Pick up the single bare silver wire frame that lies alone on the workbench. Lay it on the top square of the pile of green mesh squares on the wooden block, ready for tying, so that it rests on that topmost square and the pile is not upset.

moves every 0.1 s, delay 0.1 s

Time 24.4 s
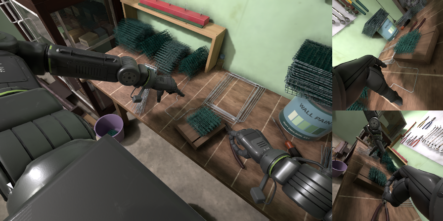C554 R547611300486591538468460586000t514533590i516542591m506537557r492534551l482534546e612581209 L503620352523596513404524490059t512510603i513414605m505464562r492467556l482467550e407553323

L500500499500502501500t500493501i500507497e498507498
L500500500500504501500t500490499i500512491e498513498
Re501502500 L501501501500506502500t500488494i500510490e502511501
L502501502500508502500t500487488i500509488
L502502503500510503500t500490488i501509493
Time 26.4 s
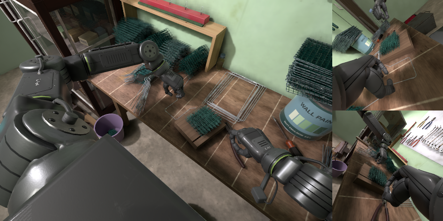C554 R547610300486591538468460586000t514533590i516542591m506537557r492534551l482534546e612580209 L508625358512599499412511546007t515475591i515447592m505464563r492467555l482468550e422575331

L504507504499512503500
L504507503500511503500
L503508502500509502500
L502508501500508502500
L501509501e511501505
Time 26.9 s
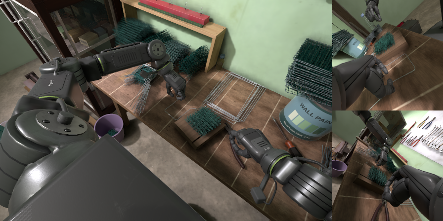C554 R547611300486591538468460586000t515533590i516542591m506537557r492534551l482534546e612581209 L509630359507600496421508561007t515475591i515447592m505464563r492467555l482467550e431579334

L501510500500503501500e508499504
L500511500e505499503
L500512499
L500512499
L500512499
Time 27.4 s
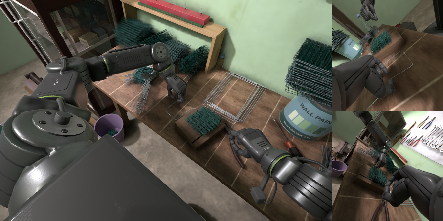C554 R547611300486591538468460586000t515533590i516542591m506537557r492534551l482534546e612581209 L509634360506600496423507563007t515475591i515447592m505464563r492467555l482467550e433579335

L500509499
hold
hold
hold
L500502499
L500501500t500498501i500502500
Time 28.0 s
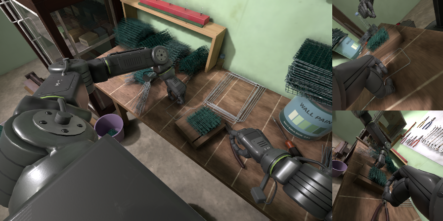C554 R547611300486591538468459586000t515533590i516542591m506537557r492534551l482534546e612581209 L509636360506600496423507563007t514474590i515447591m505464563r492467555l482467550e434580335

Lt500496501i500505500
hold
Li501505500
Li501504501
Lt500498501i501504501
Li500504500
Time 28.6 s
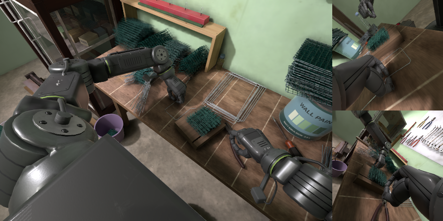C554 R547611300486591538468459586000t515533590i516542591m506537557r492534551l482534546e612581209 L509636360506600496423507563000t515470590i516452591m505464563r492467555l482467550e434580335

Lt500497501i500504500
L499501499t500496500
hold
Lt500496500
Lt501493496i501508495m500500499l501500499
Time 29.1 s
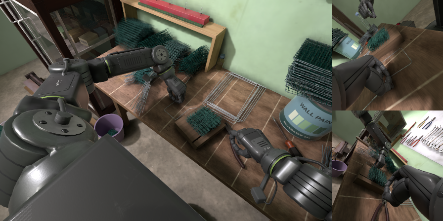C554 R547611300486591538468459586000t515533590i516542591m506537557r492534551l482534546e612581209 L509636360506600496423507563000t515467590i516457592m505464563r492467555l482467550e434580335

Lt503485489i504515488m500500497r500500498l501500498
Lt504479483i505521481
Rt500501499 Lm500500497r500500497l500500498
Lt505478483m500500497l500500498
L499501499r500500498
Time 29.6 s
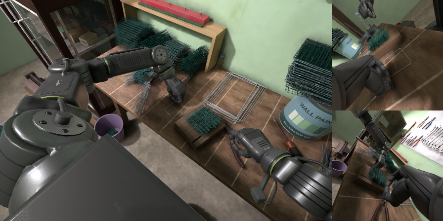C554 R547611300486591538468459586000t515533590i516542591m506537557r492534551l482534546e612581209 L509636360506600496423507563000t514467590i516457592m505464559r492467553l482467548e434580335

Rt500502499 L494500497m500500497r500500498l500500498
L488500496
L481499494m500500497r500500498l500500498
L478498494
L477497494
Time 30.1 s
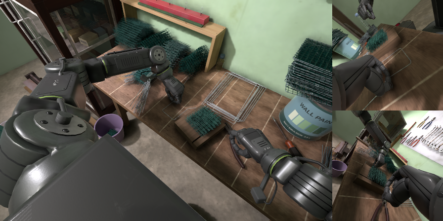C554 R547611300486591538468459586000t514533590i516542591m506537557r492534551l482534546e612581209 L506636359506600496423507563000t514467590i516457592m505464556r492467550l482467545e431579334

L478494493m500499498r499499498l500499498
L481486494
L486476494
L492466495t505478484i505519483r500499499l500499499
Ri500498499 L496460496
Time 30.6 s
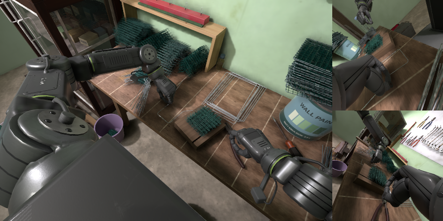C554 R547611300486591538468460586000t514533590i516542591m506537557r492534551l482534546e612581209 L499633357506600496423507563000t514466590i516459591m506463553r491466548l482466543e423574332

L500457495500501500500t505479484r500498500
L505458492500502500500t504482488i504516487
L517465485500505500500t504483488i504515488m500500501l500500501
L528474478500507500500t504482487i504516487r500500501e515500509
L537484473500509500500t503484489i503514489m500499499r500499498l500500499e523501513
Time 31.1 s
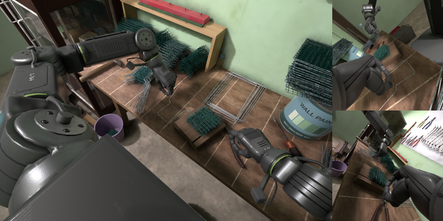C554 R547611300486591538468460586000t514533590i516542591m506537557r492534551l482534546e612581209 L500616354506600496425507566000t514465591i516458591m506463553r492464548l482465543e422569333

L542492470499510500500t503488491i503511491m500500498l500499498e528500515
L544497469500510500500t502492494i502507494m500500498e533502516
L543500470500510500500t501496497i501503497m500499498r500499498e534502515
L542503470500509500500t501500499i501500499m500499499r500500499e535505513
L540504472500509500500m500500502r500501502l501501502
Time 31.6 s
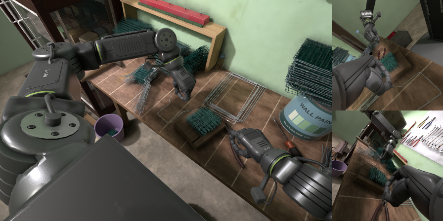C554 R547611300486591538468460586000t514533590i516542591m506537557r492534551l482534546e612581209 L515614344505600495433507574000t514466590i516458591m506462551r492463546l481464541e431569337

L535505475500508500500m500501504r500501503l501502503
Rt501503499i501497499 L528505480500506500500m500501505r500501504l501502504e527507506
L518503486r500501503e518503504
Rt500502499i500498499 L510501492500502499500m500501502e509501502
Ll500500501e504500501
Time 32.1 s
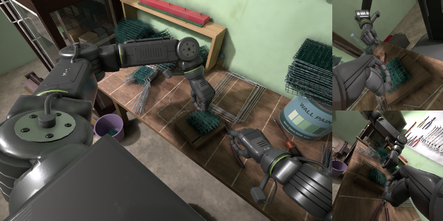C554 R547611300486591538468460586000t515533590i517542591m506537557r492534551l482534546e612581209 L528616335504600495441506580000t514467590i517457591m506463556r492465550l482466545e443572341

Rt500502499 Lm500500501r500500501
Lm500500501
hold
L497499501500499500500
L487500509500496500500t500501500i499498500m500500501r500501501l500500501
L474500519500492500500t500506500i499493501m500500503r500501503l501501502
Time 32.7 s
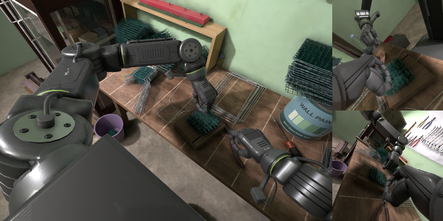C554 R547611300486591538468459586000t514533590i516542591m506537557r492534551l482534546e612581209 L528616334504600495441507581000t514467590i517457591m506463557r492465551l482466546e443572341

L461500529500489500500t500509501i498489501m500500505r500501504l500501503
L453501535500487500500i498490501
L450502539500486500500i499494500
L450506538500486500500r500500501l500500502
L457515534500487501500
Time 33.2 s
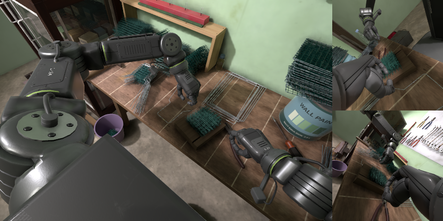C554 R547611300486591538468459586000t514533590i516542591m506537557r492534551l482534546e612581209 L513616347506600495429508570008t514475591i515446592m506463562r492466555l482467549e428568336

L465525526501490501500t500499500i500501500
L477535517e494504496
L487540509e501507499
L494538503500499500500
Ri501499499 L498532500
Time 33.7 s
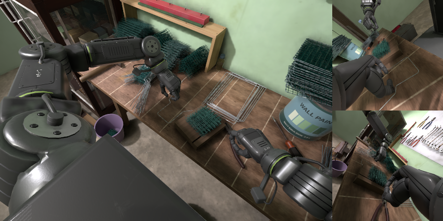C554 R547611300486591538468460586000t514533590i516542591m506537557r492534551l482534546e612581209 L502626355505600496422507563008t514475591i515446592m506463562r492466555l482467550e424568334

L499525499
L500519499
L500512499
hold
hold
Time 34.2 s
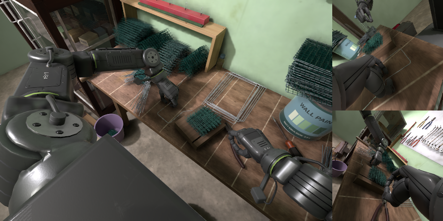C554 R547611300486591538468459586000t514533590i517542591m506537557r492534551l482534546e612581209 L502636356506600495422507562007t514474590i515446592m506463562r492466555l482467550e426571334

Lt501500500i500502499l501500499
Lt501497499i501505498m500500498r500500498l501500498
Lt501494498i501507497m500500497
L501502499500500500500i501506498r500500497l500500498
Lt501497501i500502500m500500497l500500498
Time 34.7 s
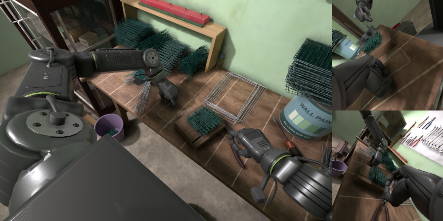C554 R547611300486591538468460586000t514533590i517542591m506537557r492534551l482534546e612581209 L502637356505600496422507562001t515471587i516452589m506463560r492466554l483467549e426571334

Lt500503504i499499503m500500503r500500502l500500502
Lt500500503i500501503
Ri500498499 L500500499t500499503i500502503
Lt499498502i500503502
L500501499t499497502i500503501
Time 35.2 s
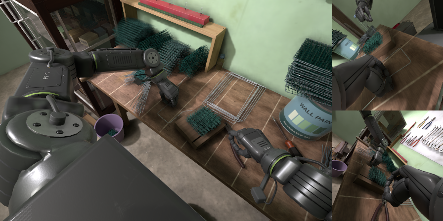C554 R547611300486591538468459586000t514533590i517542591m506537557r492534551l482534546e612581209 L502636356505600496422507562000t515468589i516455591m506463562r492466555l482467550e426571335

Lt500497501i500503500
L500502499t500497501
Lt501497498i501504498m500500499l500500499
Lt502488492i503512492m500500497r500500498l500500498
Lt504481486i505519485
Lt504479484i505520483m500500497r500500497l501500498
Lm500500497l501500498
L500501499t504478484r500500498
L500498499m500500497r500500498l500500498
L500495499
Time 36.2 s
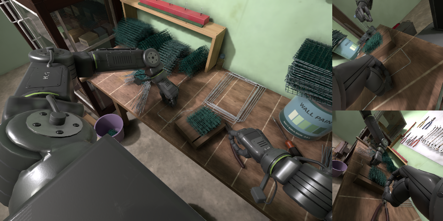C554 R547611300486591538468459586000t514533590i517542591m506537557r492534551l482534546e612581209 L502636356505600496422507562000t514467590i516456591m506463557r492466552l483467547e426571335

L500491499m500500497r500500498l500500498
L500488499
L500485499t504479483i505520482m500500498r500500498l500500498
L500484499
L500483499
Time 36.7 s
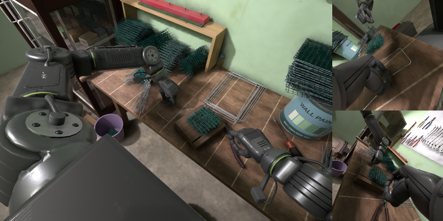C554 R547611300486591538468460586000t514533590i517542591m506537557r492534551l482534546e612581209 L502633356506600496422507562000t514466590i516456592m506463554r492466549l482467544e425570334

L500484499m500499499r499499499l500499499
Ri500497499 L500487499
hold
hold
Ri500498499 Lr500499499l500499500
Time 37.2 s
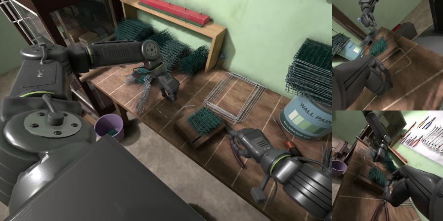C554 R547611300486591538468460586000t514533590i517542591m506537557r492534551l482534546e612581209 L502628356506600496422507562000t514466590i516456592m506462553r491466548l482466543e424568334

hold
hold
L499492498
L499483497
L499472495
L501465492500501500500
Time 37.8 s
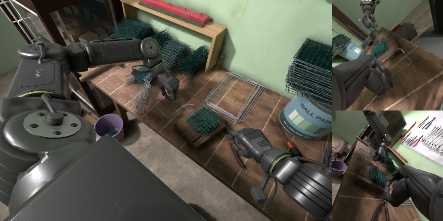C554 R547611300486591538468460586000t514533590i516542591m506537557r492534551l482534546e612581209 L501624355506600496422507562000t514466590i516456592m506462553r492465547l482465543e423567334

L509466486500504500500
Ri500499499 L519472479500508500500
L529482473500511500500
L536491469500512500500e526507512
L539497469500512500500
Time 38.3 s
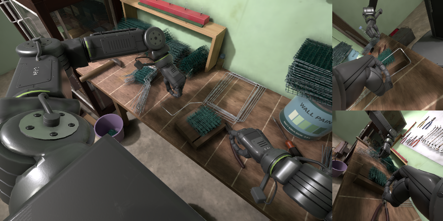C554 R547611300486591538468460586000t514533590i516542591m506537557r492534551l482534546e612581209 L509614348505600495428507569000t514466590i516456592m506462553r492465547l482465543e426566336

L540501470500512500500
L540504472500511500500
L539506474500511500500
L534506478500509499500
L528505482500507499500
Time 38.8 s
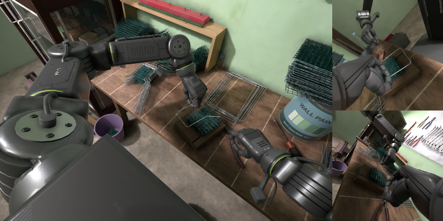C554 R547611300486591538468460586000t514533590i516542591m506537557r492534551l482534546e612581209 L523616338504600494439507579000t514466590i516456592m506462553r492465547l482465543e437570339

L518503488
hold
hold
hold
hold
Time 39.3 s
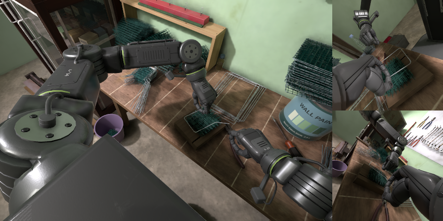C554 R547611300486591538468460586000t514533590i516542591m506537557r492534551l482534546e612581209 L529617334504600494443507582000t514466590i516456592m506462553r492465547l482465543e444573341

L499503500502500501500
L499507500503500502500
L499510500503500502500
L499510499t503483488i504516487r500499500
L499507499t501494496i501506496
L500504499501500500500t500501500i500499500r500501500
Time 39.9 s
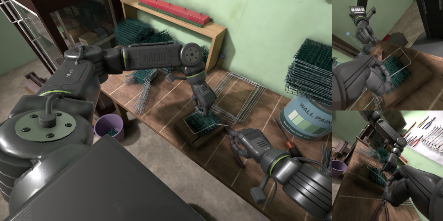C554 R547611300486591538468460586000t514533590i516542591m506537557r492534551l482534546e612581209 L528620334502600497443504582000t514467590i516456592m506462553r492464547l482465543e444574340

Lt500502500r500501500
Lt500502500i500498500
Lt500505500i499494500m500501503r500500502l500500501
Lt500506500i499492500m500500505r500501503
Lm500500505l500502504
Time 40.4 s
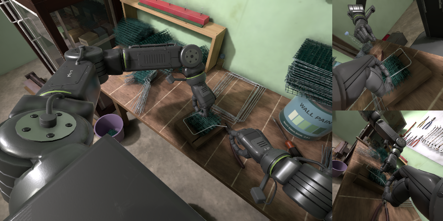C554 R547611300486591538468459586000t514533590i516542591m506537557r492534551l482534546e612581209 L528621334502600498443503582000t514470590i516452592m506463554r492465548l482465544e444574340

Lm499500505r500501505l500501503
Lm499501504
L499498500m500501504l501501502
L499492500r500500502l501501503
L499485500e500487504
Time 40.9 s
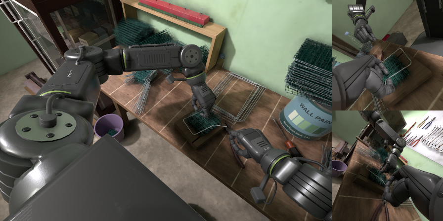C554 R547611300486591538468459586000t514533590i516542591m506537557r492534551l482534546e612581209 L528621334502600497443503582006t514474590i515447592m505464561r492466554l482467548e444574340

L500479499e500483505
L500478499r500500501e501483505
L500483499
L500490499
hold
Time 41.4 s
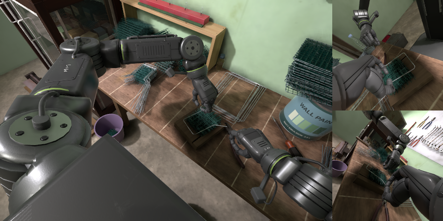C554 R547611300486591538468459586000t514533590i516542591m506537557r492534551l482534546e612581209 L528613335502600498443503582006t514474590i515447592m506464562r492467555l482467550e444568342

hold
hold
R493508510 L497487501t500503500i499497500
R488519519 L493474504500499499500t500509502i499491500e494482502
R487534520 L484464510499497497500t499513501i498486500
R490545514 L475462516498493494500t498515503i498484503
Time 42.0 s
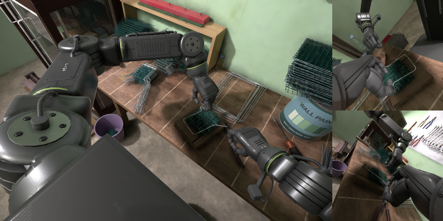C554 R545614304486591538468460586000t514533590i516542591m506537557r492534551l482534546e609585213 L527609335503600498442504582014t514479591i514442592m506464562r492467556l482467550e442564342

R494551507 L465467520496490490500t499512502i499489502
R495551505e484527498 L458472524495487487500
R495538507e486520503 L454478526495485485500i500498500
R492523512e488514511 L453481527495484484500
R489510516e490509517 L453483527495484484500
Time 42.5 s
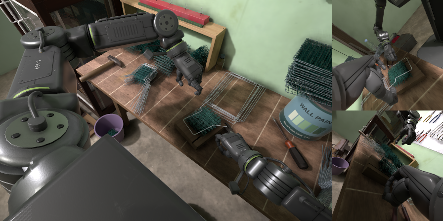C554 R542632308486591538468460586000t514533590i516542591m506537557r492534551l482534546e603594214 L514597344519598494432517571034t513493594i513428594m506464562r492467556l482467550e422559335

R487504520e489507523 L454484527495484485500
R485501523e488506526 L459486524495486487500
R484500526e487505528 L466488519496488489500
R483499528e485504530 L478492512
R483499528e484503530 L489495506499496496500
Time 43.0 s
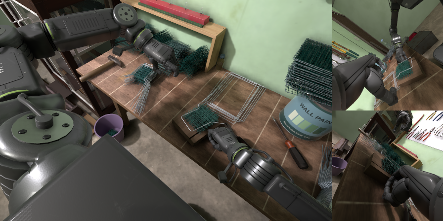C554 R537634316486591538468459586000t514533590i516542591m506537557r492534551l482534546e599597224 L498591354538592493425535555035t513493594i513428594m506464562r492467556l482467550e408553325

R483499528e484503529
R483499527e483502528
R483499526e483501527 L500499499
R484499525e483500525
R486499521e485500522
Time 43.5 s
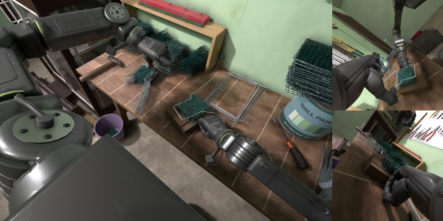C554 R531634326486592538468460586000t514533590i516542591m506537557r492534551l482534546e594597233 L496590355540591493424537554035t513493594i513428594m506464562r492467556l482467550e408552324

R490498515t500501499i500499499e489499516
R500495499t500495502i499506502m500500501r500500501l500500501e501498501
R510489483t499483505i497520504m500500502r500500502l500499502e513496487
R517476472t499476504i497527504l500499503e524489479
R519462468500500501500t499479502i497525501m500500502r500500502e529481478 L500499498
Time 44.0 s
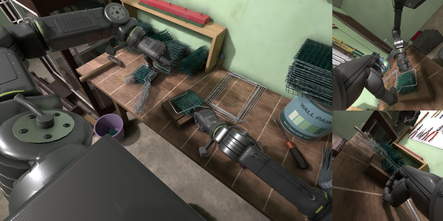C554 R529632329486591538468460586009t514524593i514553594m506537559r492534552l482533548e594596235 L497591355540591493424537554035t513493594i513428594m506464562r492467556l482467550e408552324

R518450469t499486500m500500503r500500502e531473482
R517443471t499494499l501500501e530468485
R514446475500500500500i500501500e526468488
R512454480r500499501
R507470487
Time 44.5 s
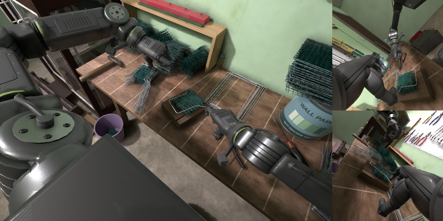C554 R536613318486591538469459586036t512506593i512573594m506537562r492534555l482533550e604585229 L496590355540591493424537554035t513493594i513428594m506464562r492467556l482467550e408552324

R504483492
Rt500501500
hold
hold
hold
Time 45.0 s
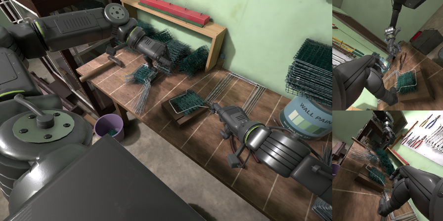C554 R537608316486591538469459586035t512507593i512572594m506537562r492533555l483533550e606583228 L496591355540591493424537554035t513493594i513428594m506464562r492467556l482467550e408552324

hold
hold
hold
hold
hold
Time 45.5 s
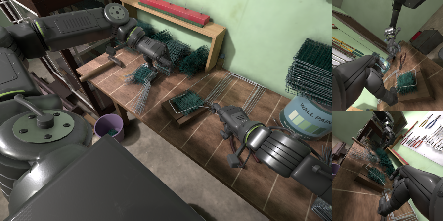C554 R537607316486591538469459586035t512507593i512572594m506537562r492533555l483533550e606583228 L496591355540591493424537554035t513493594i513428594m506464562r492467556l482467550e408552324

hold
hold
hold
hold
hold
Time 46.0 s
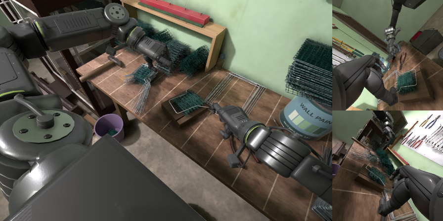C554 R537607316486591538469459586035t512507593i512572594m506537562r492533555l483533550e606583228 L496591355540591493424537554035t513493594i513428594m506464562r492467556l482467550e408552324

done
